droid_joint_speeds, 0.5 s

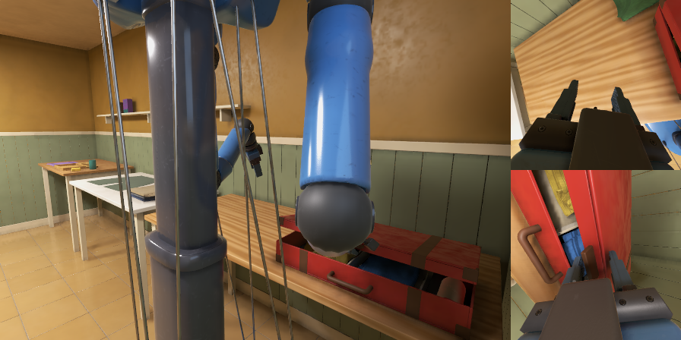R joints -29 -37 114 -45 -32 -34, 363 -156 963, 83 2 -56, 56 2 83, 45. L joints 19 -4 131 0 -94 -50, 468 349 1120, 52 17 -84, -40 -81 -42, 60. Torso joints 844. Base. Camera -401 -463 1308, 72 68 -16, 69 -73 0

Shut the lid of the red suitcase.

[-0.06, 0.03, -0.21, -0.32, 0.09, 0.39, 0.52, 0.00, 0.00, 0.00, 0.00, 0.00, 0.00, 0.37, 0.000, 0.000, 0.000, 0.000]
